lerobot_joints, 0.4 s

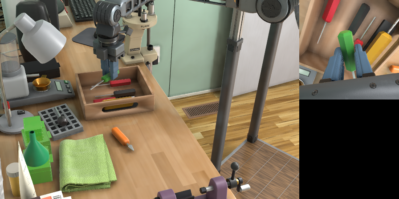R joints 82 88 -89 96 89 -92 6, 754 -347 109, -2 0 -100, -13 99 0, 24. Torso joints 420. Camera 1602 559 878, -62 -53 -58, -66 75 3
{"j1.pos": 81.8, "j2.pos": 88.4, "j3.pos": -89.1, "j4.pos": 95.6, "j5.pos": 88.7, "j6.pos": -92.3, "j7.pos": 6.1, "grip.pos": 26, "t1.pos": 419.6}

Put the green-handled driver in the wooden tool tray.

{"j1.pos": 81.6, "j2.pos": 87.5, "j3.pos": -88.9, "j4.pos": 87.9, "j5.pos": 87.8, "j6.pos": -91.3, "j7.pos": -16.1, "grip.pos": 1, "t1.pos": 424.7}
